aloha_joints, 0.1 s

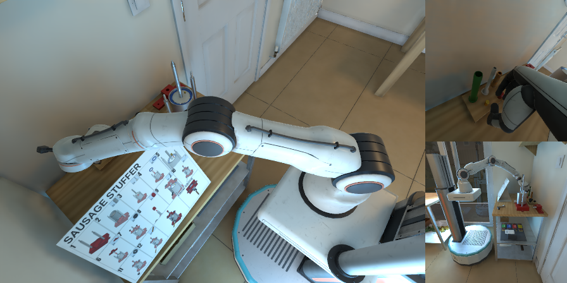R joints -34 64 54 -64 68 101, 798 339 841, 21 14 -97, 54 -84 -1, 11, tips 24 44 155, 25 90 156, 9 62 105, -14 57 94, -30 55 84. Torso joints 535. Base. Camera 157 374 1614, 36 -37 -86, -77 -63 -5
[-0.596, 1.114, 0.941, -1.114, 1.190, 1.769, 0.08, 0.024, 0.044, 0.155, 0.025, 0.090, 0.156, 0.009, 0.062, 0.105, -0.014, 0.057, 0.094, -0.030, 0.055, 0.084, 0.535, 0.000, 0.000, 0.000]

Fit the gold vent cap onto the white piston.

[-0.595, 1.127, 0.925, -1.114, 1.196, 1.766, 0.08, 0.024, 0.044, 0.155, 0.025, 0.090, 0.156, 0.009, 0.062, 0.105, -0.014, 0.057, 0.094, -0.030, 0.055, 0.084, 0.535, 0.000, 0.000, 0.000]
